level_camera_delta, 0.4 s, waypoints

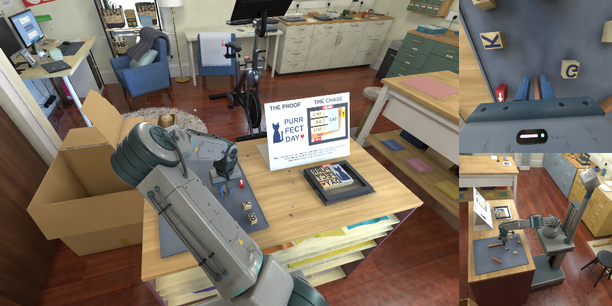R -16 694 543, 0 100 0, -95 0 -30, 22. Base. Camera 720, 0 67 75, 100 0 0

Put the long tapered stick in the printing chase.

R500502500500500500478 B500500500
